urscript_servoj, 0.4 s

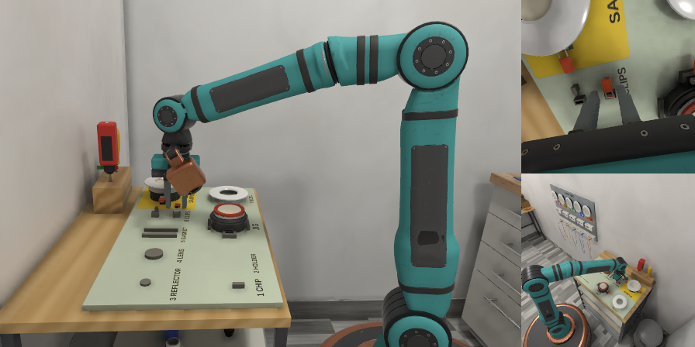R joints 4 3 109 0 68 -111, 660 -40 46, 0 0 -100, -96 -29 0, 28. Camera 309 818 418, 16 -94 -30, -98 -18 6
servoj([0.0674, 0.0446, 1.9034, 0.0007, 1.1916, -1.9331])
rq_move(190)

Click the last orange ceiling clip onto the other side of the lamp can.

servoj([0.0680, 0.0475, 1.9109, 0.0021, 1.1813, -1.9342])
rq_move(255)
